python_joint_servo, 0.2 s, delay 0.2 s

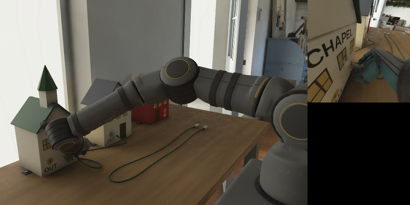R joints 5 78 48 61 73 -79 -10, 662 59 791, 61 -6 -79, -9 -100 0, 3, tips 14 26 90, 16 46 91, 6 38 53. Torso joints 506. Base. Camera 13 549 1181, 56 -79 -27, -82 -58 0
arm.servo_j([0.084, 1.359, 0.837, 1.069, 1.275, -1.376, -0.177])
arm.gripper.move(0.003)
arm.move_thumb(0.014, 0.026, 0.090)
arm.move_index(0.016, 0.046, 0.091)
arm.move_middle(0.006, 0.038, 0.053)
torso.move(0.506)
base.move(0.000, 0.000, 0.000)

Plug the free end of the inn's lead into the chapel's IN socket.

arm.servo_j([0.025, 1.414, 0.837, 0.915, 1.287, -1.378, -0.239])
arm.gripper.move(0.000)
arm.move_thumb(0.017, 0.045, 0.079)
arm.move_index(0.021, 0.025, 0.073)
